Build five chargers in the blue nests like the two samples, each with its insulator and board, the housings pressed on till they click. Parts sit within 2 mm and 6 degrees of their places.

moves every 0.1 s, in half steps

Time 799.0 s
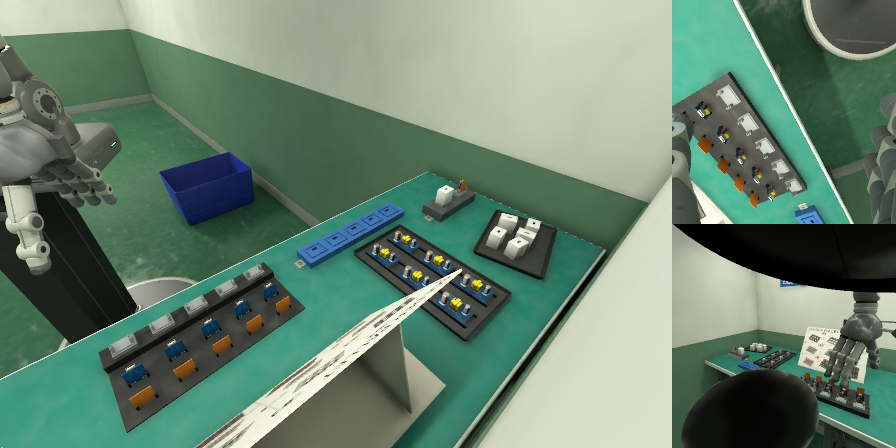C538 R380584351500600500482500598152t500408676i530590678m500590678r470590678e317463406

hold
Ri500503499r500503499
Ri500513494r500513494
Ri500520490r500520490
Ri500528483r500528483
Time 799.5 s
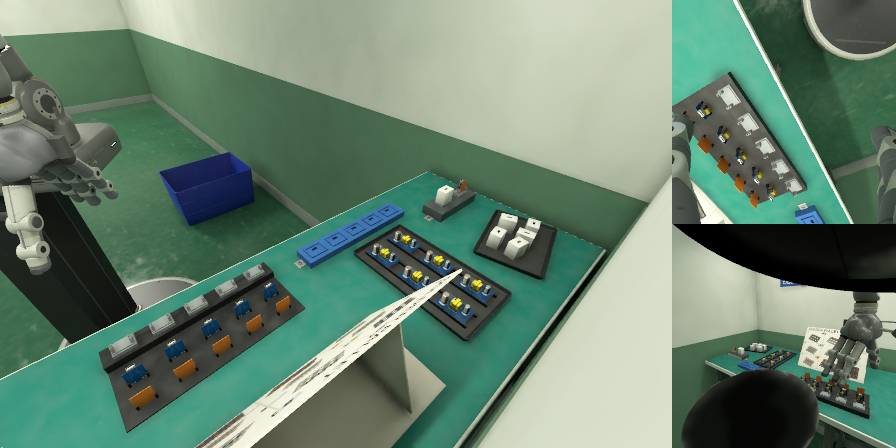C538 R380584351500600500482500598152t500408676i530606671m500590678r470606671e317463406

Ri500522485r500522485
Ri500512491r500512491
Ri500506495r500506495
Ri500503497r500503497
hold
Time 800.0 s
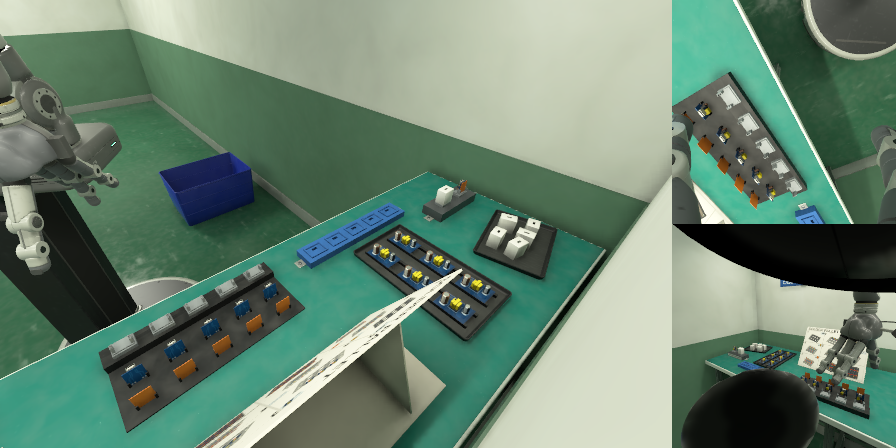C538 R380584350500600500482500598152t500407676i530623659m500590678r470623659e317463406

Ri500502498r500502498 B500500504
Ri500504496r500504496 B500500514
B500500527
R501500502 B500500540
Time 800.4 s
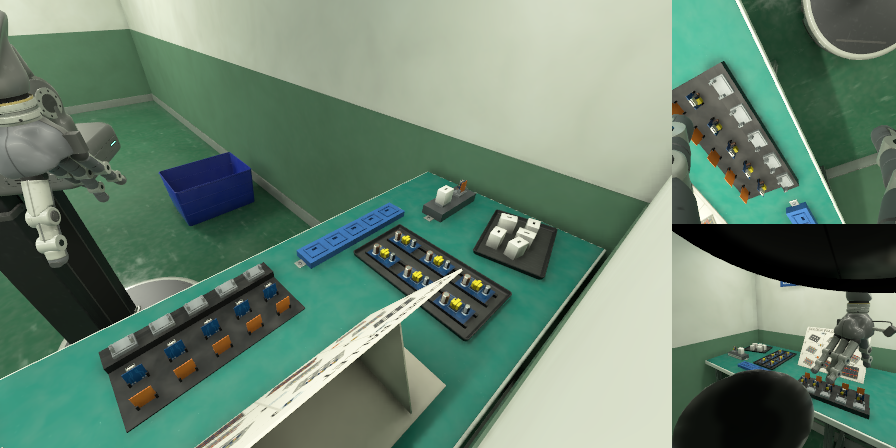C538 R384584355500600500476500597152t500407676i530622660m500590678r470622660e318463407

B500500552
R501500502 B500500560
B500500567
R501500502 B500500571
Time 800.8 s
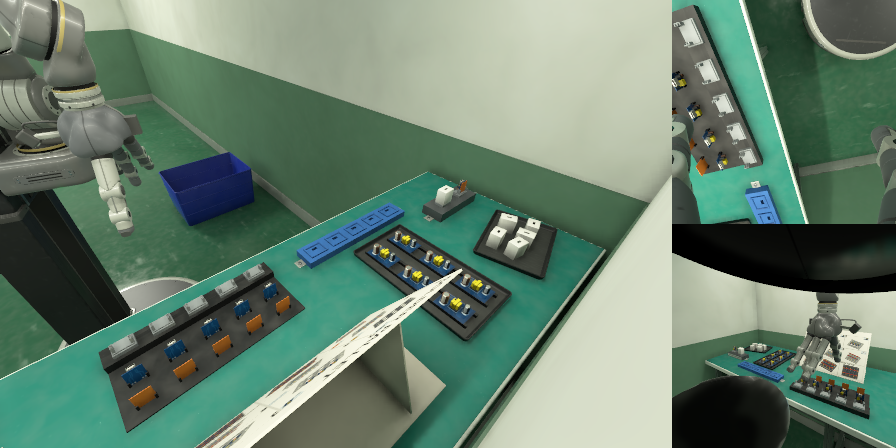C538 R397584374500600500458500591152t500407676i530622660m500590678r470622660e321463412

B500500573
B500500571
B500500568
B500500561
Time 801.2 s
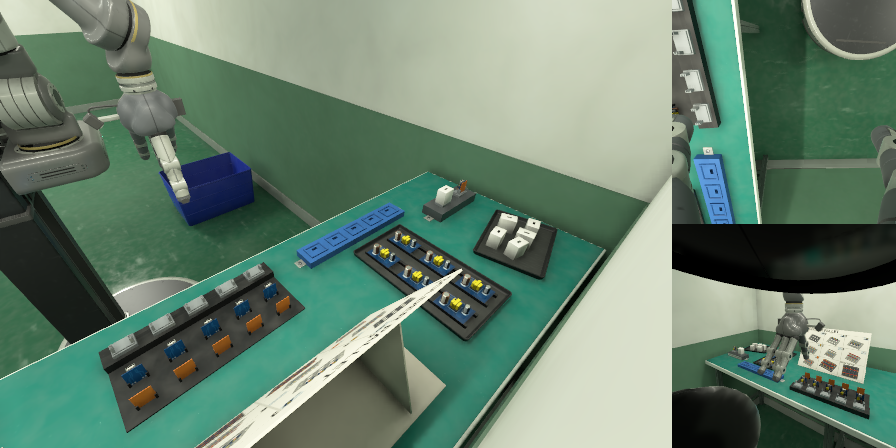C538 R406584398500600500439500580152t500407676i530622660m500590678r470622660e324463418

B500500553
B500500542
R500500498 B500500530
B500500516
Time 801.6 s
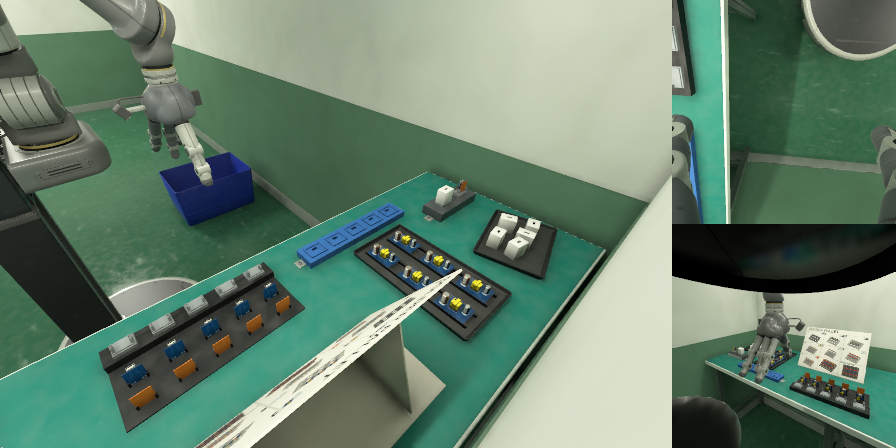C538 R409584411500600500431500572152t500407676i530622660m500590678r470622660e325463422

R500500496 B502500505
B509500500
B519500499
R502500504 B530500499
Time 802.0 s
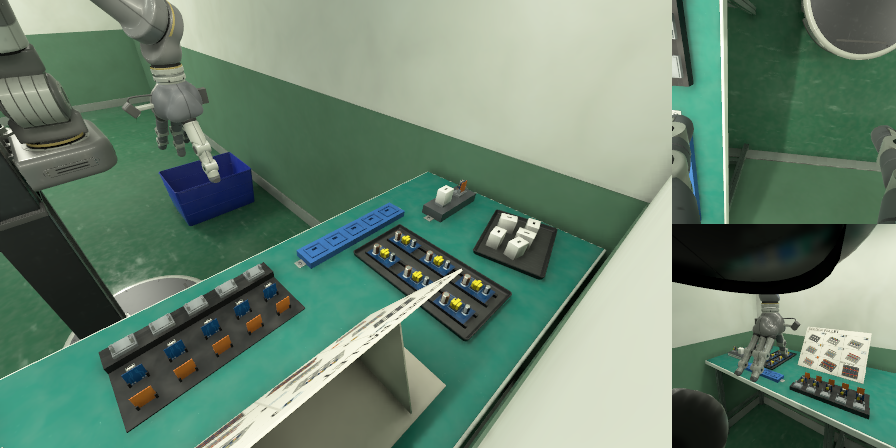C538 R413584414500600500430500572152t500407676i530622660m500590678r470622660e328463425

B539500499
B547500499
B554500499
B559500500
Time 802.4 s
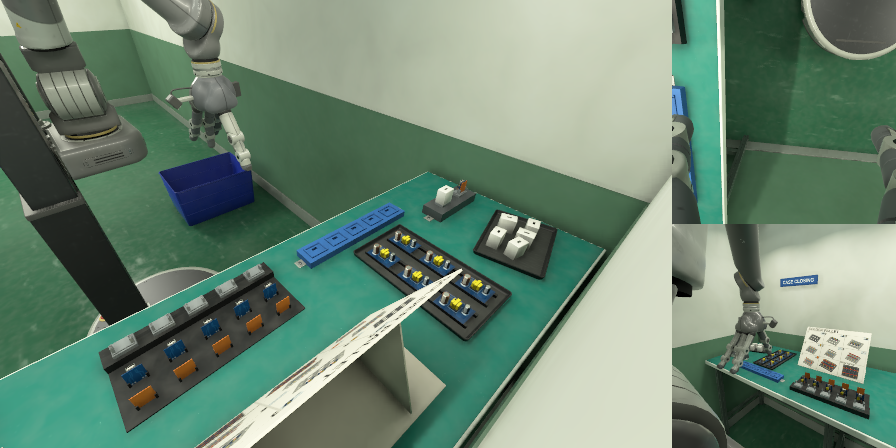C538 R429584430500600500430500572152t500407676i530622660m500590678r470622660e343463439

B563500500
B565500500
B565500500
B564500500
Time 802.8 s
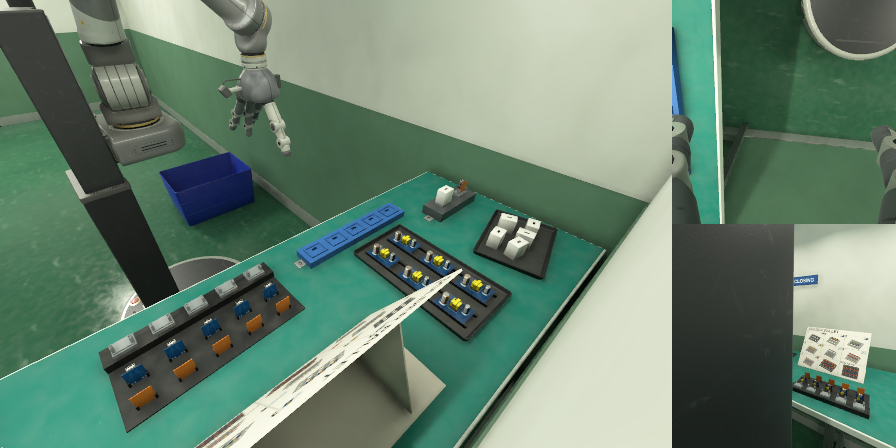C538 R450584450500600500430500572152t500407676i530622660m500590678r470622660e363463459

B560500499
B555500499
B549500500
B540500500
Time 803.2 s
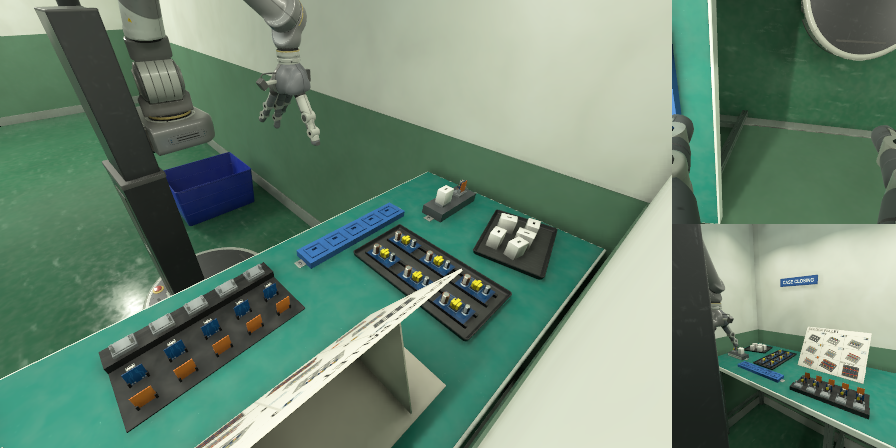C538 R467584466500600500431500572152t500407676i530622660m500590678r470622660e381463476

B531500500
B521500500
B511500500
B503500497
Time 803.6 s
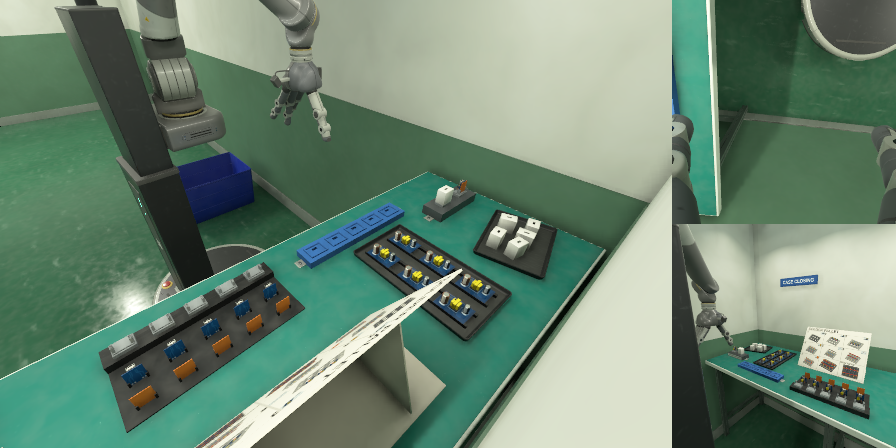C538 R472584472500600500431500572152t500407676i530622660m500590678r470622660e389463483

B500500489
B500500477
B502500465
R500500498 B503500455
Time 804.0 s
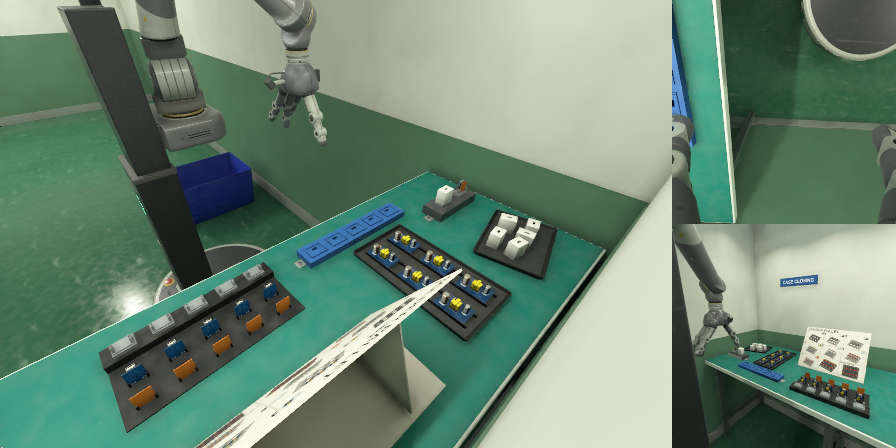C538 R471584463500600500437500577152t500407676i530622660m500590678r470622660e388463482

B503500446
B503500438
B503500432
B503500429
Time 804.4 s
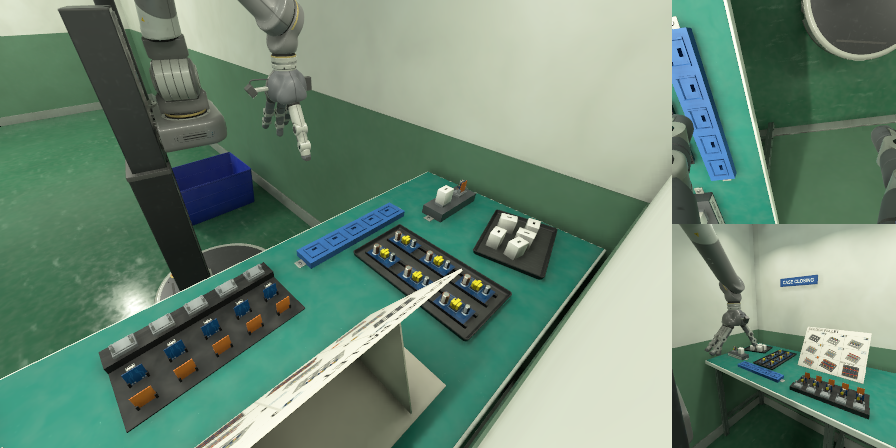C538 R464584442500600500453500588152t500407676i530622660m500590678r470622660e387463477

B504500425
R500500498 B504500424
B504500425
B504500427
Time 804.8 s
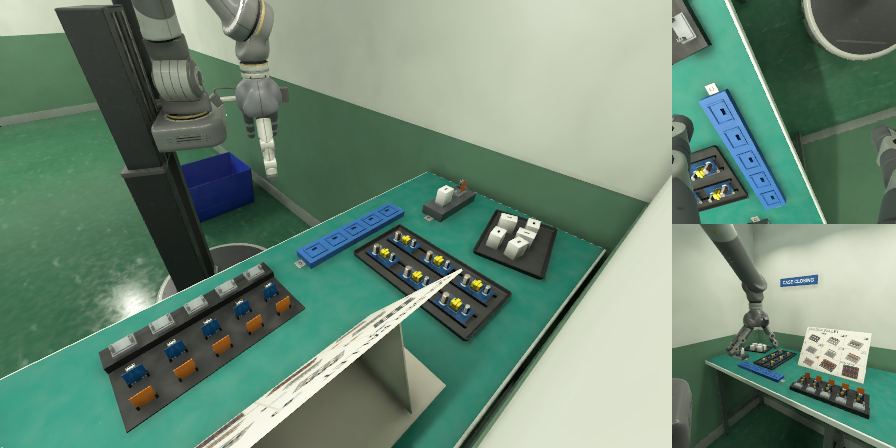C538 R451584419500600500475500597152t500407676i530622660m500590678r470622660e385463471

B504500432
R501500502 B503500438
B503500445
B503500454
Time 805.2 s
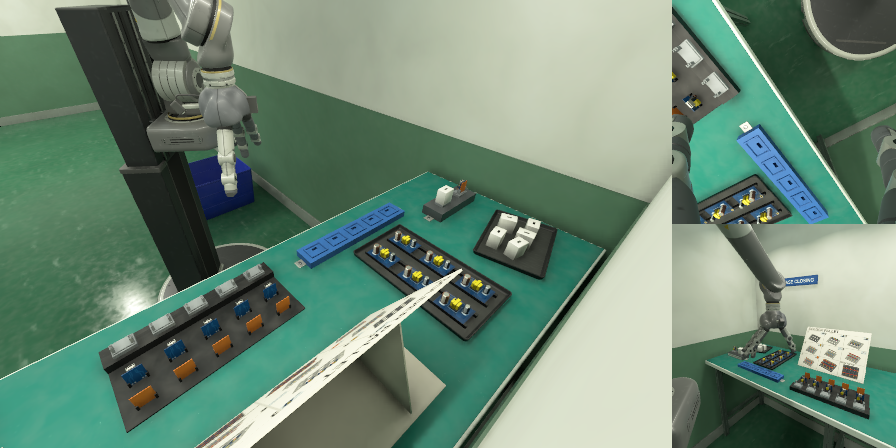C538 R438584404500600500493500600152t500407676i530622660m500590678r470622660e382463467

B502500464
R501500502 B501500475
B501500487
R501498502
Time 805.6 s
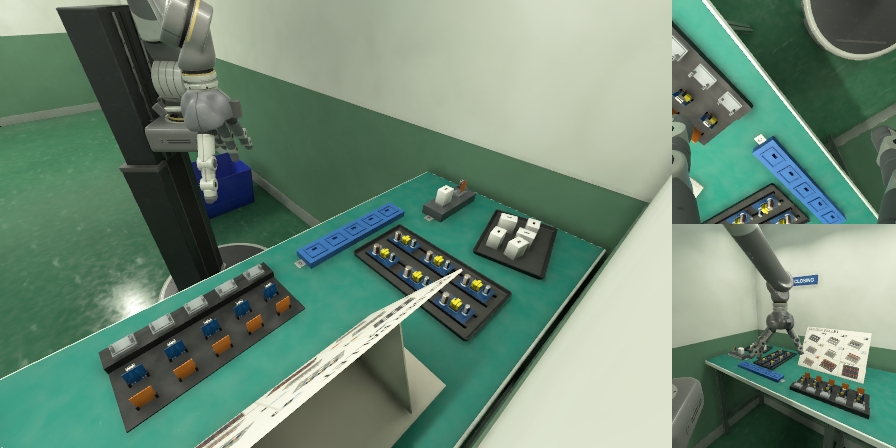C538 R433584400500600500500500600152t500407676i530622660m500590678r470622660e381463466

hold
hold
R500500500
hold
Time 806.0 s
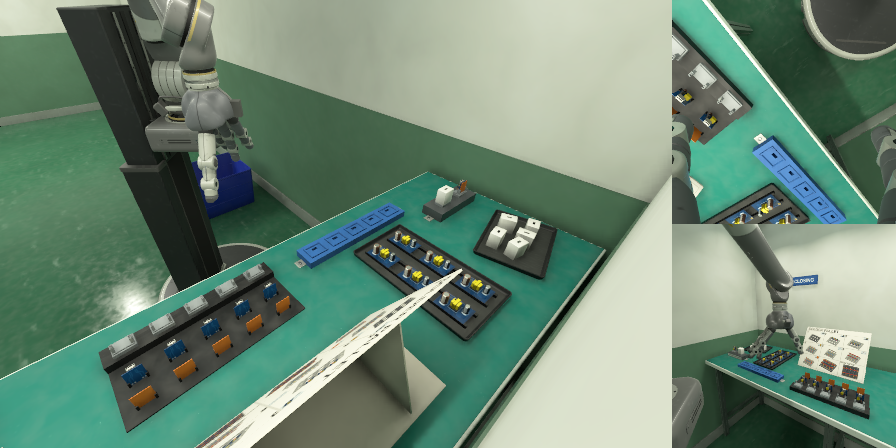C538 R433584400500600500500500600152t500407676i530622660m500590678r470622660e381463466

hold
hold
R491498479501522502500t500503500i500503497m500497500r500503497
R482498458501546502500t500512500m500489500e506508475
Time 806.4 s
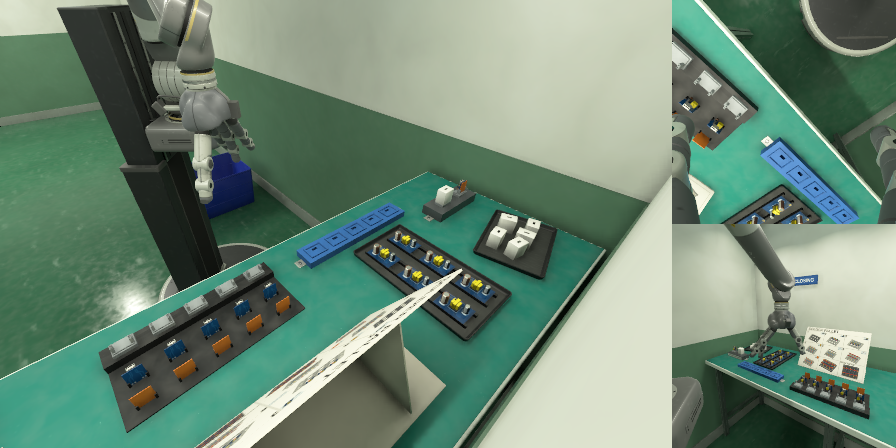C538 R432583397499600500512500599152t500409676i530622660m500588678r470622660e381463465

R478500453502554503500m500488500
R481498457501556504500t500510499m500489499
R480496459501556504500t500508499m500490499
R482496461501554504500t500507500m500489500
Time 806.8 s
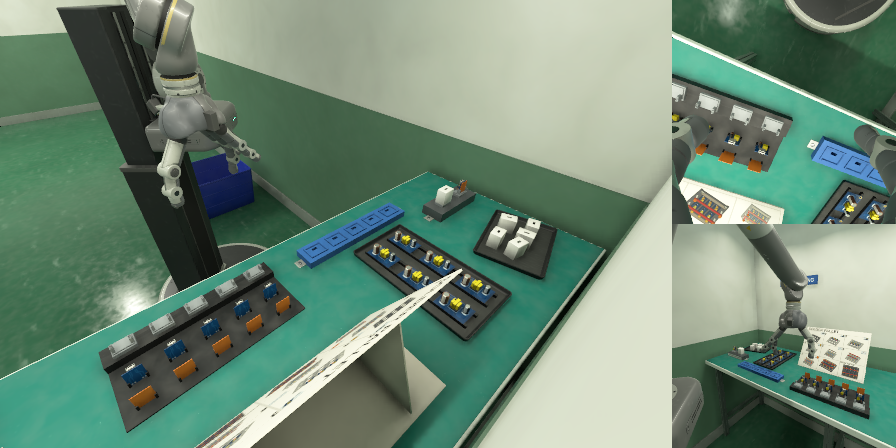C538 R427583387497600503553499585126t500423676i530621660m500572678r470621660e382465458

R484498464502556503500t500507500m500488500
R485498466501556502500t500507500m500488500
R484498467500554503500t500507500m500488500
R485498468502554503500t500508500m500488500
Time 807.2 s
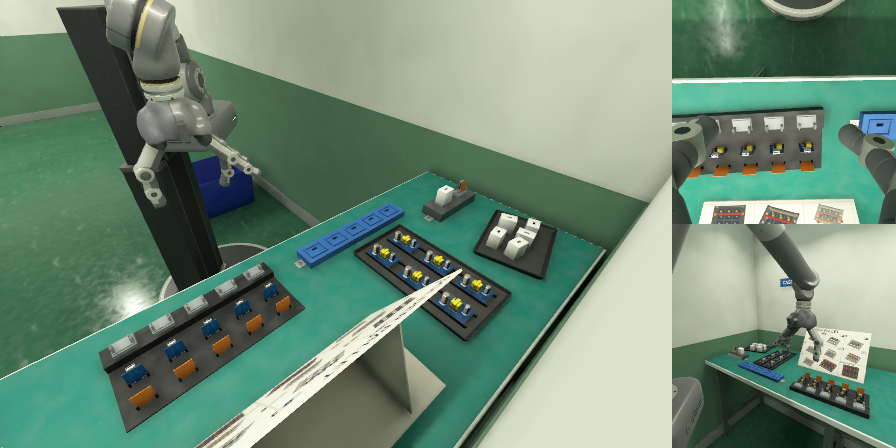C538 R424582380497600506584500555104t500430676i530621660m500558678r470621660e382468453

R485498468504554502500t500508499m500488500
R484498467503554500500t500509499m500488496
R485498468503554500500t500509500m500488491
R486498470503554500500t500510500m500487484
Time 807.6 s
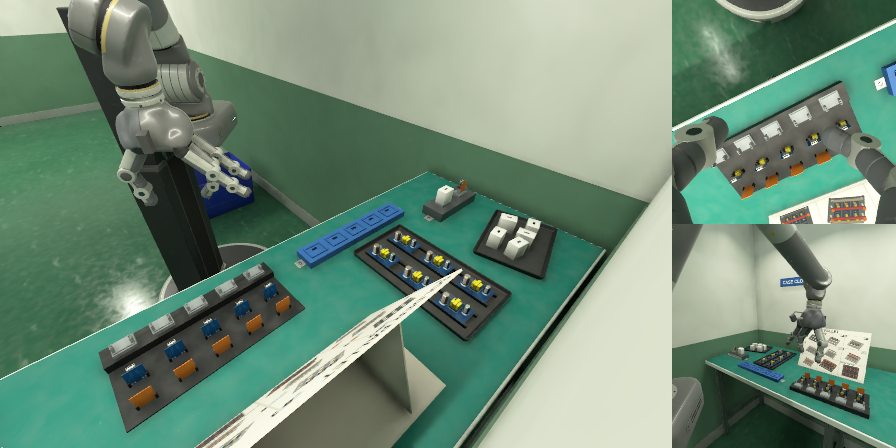C538 R420582372500600509599499514078t500440676i530621660m500541672r470621660e383470448

R486498470503556500500t500510500m500492489
R485498471503556500500t500510500m500496493e494512479
R485498471503554500500t500511493m500498496
R485498471504554499500t500512489
